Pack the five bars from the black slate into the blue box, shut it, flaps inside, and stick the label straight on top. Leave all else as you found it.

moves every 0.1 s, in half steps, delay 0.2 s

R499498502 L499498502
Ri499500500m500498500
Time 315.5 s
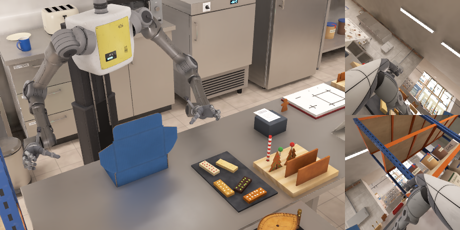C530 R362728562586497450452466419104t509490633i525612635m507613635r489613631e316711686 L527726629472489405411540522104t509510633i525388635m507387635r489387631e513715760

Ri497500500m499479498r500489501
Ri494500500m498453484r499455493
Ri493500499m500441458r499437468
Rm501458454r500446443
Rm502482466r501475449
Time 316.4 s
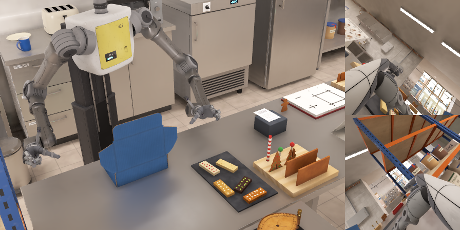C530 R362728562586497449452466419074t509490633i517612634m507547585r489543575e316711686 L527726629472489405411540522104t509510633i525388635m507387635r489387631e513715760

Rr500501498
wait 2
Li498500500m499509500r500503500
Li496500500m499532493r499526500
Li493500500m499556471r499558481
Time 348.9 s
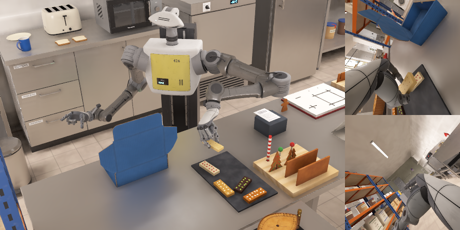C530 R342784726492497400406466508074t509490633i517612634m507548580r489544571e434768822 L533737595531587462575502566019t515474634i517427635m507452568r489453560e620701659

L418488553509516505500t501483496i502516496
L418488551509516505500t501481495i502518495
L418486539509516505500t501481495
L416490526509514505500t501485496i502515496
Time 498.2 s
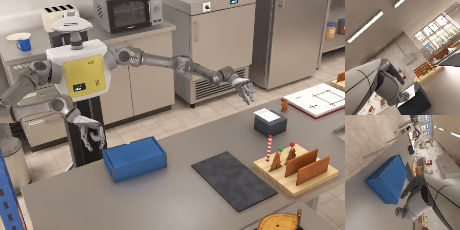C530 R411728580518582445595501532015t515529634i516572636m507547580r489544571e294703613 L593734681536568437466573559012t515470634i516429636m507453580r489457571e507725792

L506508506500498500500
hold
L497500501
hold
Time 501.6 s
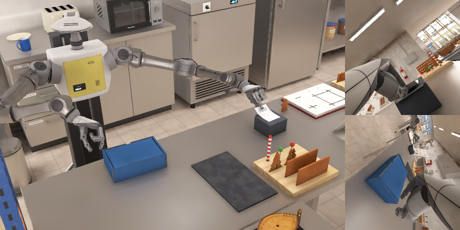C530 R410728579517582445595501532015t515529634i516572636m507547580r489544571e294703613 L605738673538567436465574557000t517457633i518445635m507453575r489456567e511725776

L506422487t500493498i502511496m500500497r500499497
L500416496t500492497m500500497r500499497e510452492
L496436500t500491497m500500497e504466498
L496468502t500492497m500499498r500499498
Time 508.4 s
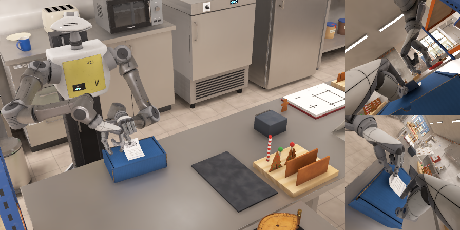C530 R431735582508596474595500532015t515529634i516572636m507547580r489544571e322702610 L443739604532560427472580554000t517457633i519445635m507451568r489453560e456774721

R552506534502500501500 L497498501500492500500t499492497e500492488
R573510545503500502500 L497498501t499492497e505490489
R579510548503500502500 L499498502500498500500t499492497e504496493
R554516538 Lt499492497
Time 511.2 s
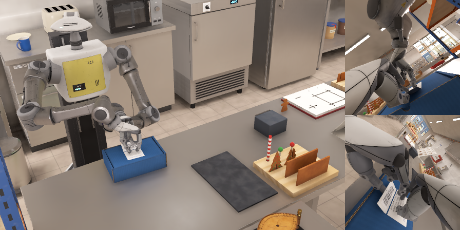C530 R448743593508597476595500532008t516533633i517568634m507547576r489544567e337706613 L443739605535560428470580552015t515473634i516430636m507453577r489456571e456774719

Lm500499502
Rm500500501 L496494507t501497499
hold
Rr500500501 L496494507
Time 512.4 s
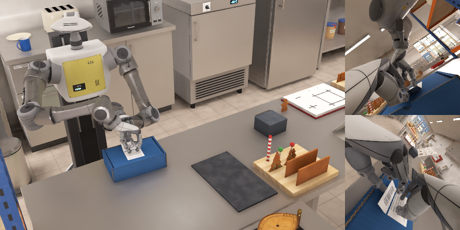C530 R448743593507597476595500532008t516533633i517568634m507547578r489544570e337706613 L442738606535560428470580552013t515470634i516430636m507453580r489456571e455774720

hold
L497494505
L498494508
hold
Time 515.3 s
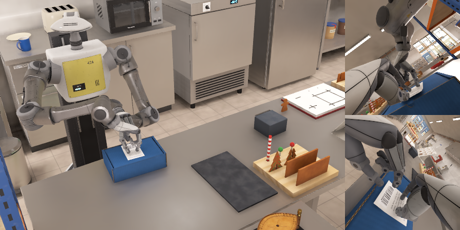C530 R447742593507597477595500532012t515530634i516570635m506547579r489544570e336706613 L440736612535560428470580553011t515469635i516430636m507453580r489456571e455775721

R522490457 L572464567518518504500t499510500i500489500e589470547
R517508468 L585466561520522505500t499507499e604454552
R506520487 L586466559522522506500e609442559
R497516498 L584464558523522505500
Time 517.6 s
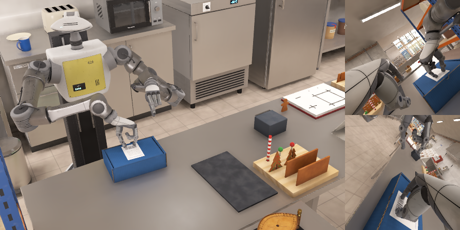C530 R442743605507597476595500531014t515529634i516572635m507547580r489543571e329707612 L469723640513579440484561577031t513482634i516416636m507453580r489456571e493756747

Ri500502500
Ri500502501
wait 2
R479472499496498500500t499496500i500507500
R456440495489496498500t499493500i501512500 L499498502
R428434491483496494500t498490500i500511500
R406450489479494492500i500506500
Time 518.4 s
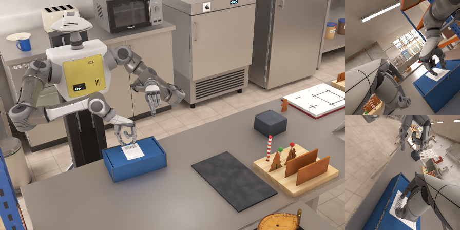C530 R440739604508596474595501532018t515527634i516576636m507547580r489543571e328706611 L470723639513579440484561577031t513482634i516416636m507453580r489456571e493756747

R396460486476494493500
R397462484475494492500
R399462485476492490500
R402464487476494493500
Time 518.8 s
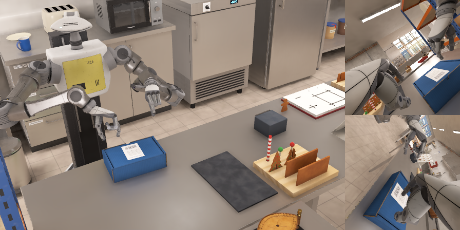C530 R420728601515590459593501536031t513519634i517584636m506547580r489543571e308701611 L469723640513579440484562577031t513482634i516416636m507453580r489456571e493756747

R434474493484496495500
R470488496494498499500
R492496498
hold
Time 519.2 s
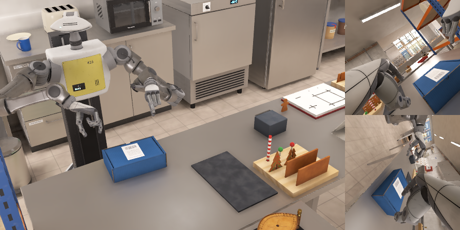C530 R404721598522582447592501540031t513518634i517584636m506547580r489543571e286698615 L469723640513579440484562577031t513482634i516416636m507453580r489456571e493756747

hold
hold
hold
hold
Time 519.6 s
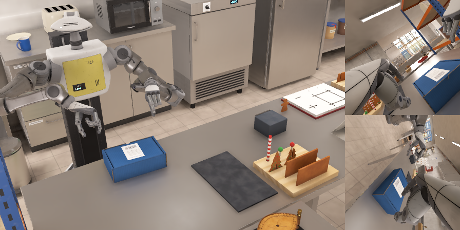C530 R403721598522582447592501540031t513518634i517584636m506547580r489543571e285697616 L469723639513579440484561577031t513482634i516416636m507453580r489456571e493756747

hold
hold
hold
hold
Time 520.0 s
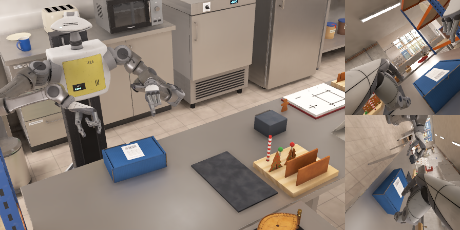C530 R403721598522582447592501540031t513518634i517584636m506547580r489543571e285697616 L469723639513579440484561577031t513482634i516416636m507453580r489456571e493756747

hold
hold
hold
hold
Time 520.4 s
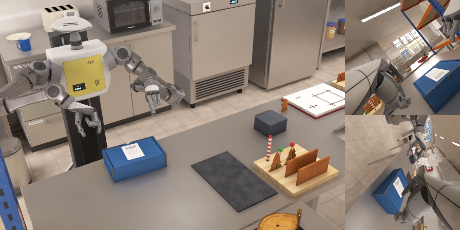C530 R403721598522582447592501540031t513518634i517584636m506547580r489543571e285697616 L469723640513579440484561577031t513482634i516416636m507453580r489456571e493756747

done
